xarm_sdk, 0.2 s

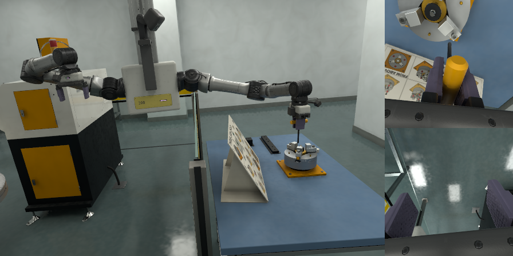R 364 -325 463, 0 0 -100, 0 -100 0, 94. L 469 665 240, 0 -1 -100, 100 1 0, 17. Base. Camera 1543 86 628, -95 8 -30, 11 99 -9
right.set_servo_cartesian([364.4, -324.6, 463.2, 180.0, 0.0, 0.0])
right.set_gripper_position(850)
left.set_servo_cartesian([469.4, 665.0, 240.0, -179.9, 0.4, 90.4])
left.set_gripper_position(153)
base.move(0.0, 0.0, 0.0)

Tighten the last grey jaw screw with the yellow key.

right.set_servo_cartesian([364.3, -324.5, 463.2, 180.0, 0.0, 0.0])
left.set_servo_cartesian([476.6, 664.3, 240.0, -180.2, 0.0, 108.4])
left.set_gripper_position(68)
